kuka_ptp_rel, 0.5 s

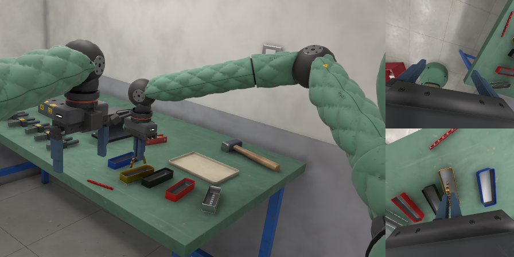R joints -55 130 41 88 113 -72 -54, 845 -480 78, 0 0 -100, 98 -19 0, 6. L joints 101 15 -84 93 101 -97 80, 727 -138 212, 0 0 -100, 0 -100 0, 110. Torso joints 500. Camera 171 356 540, 48 -82 -31, -84 -53 11

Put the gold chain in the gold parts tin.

R: PTP_REL {A1 -0.94, A2 0.04, A3 -0.11, A4 -0.08, A5 -0.24, A6 0.90, A7 -0.53}
R: GRIP(0.4)
L: PTP_REL {A1 -0.02, A2 -0.07, A3 -0.01, A4 -0.10, A5 -0.01, A6 -0.01, A7 -0.06}
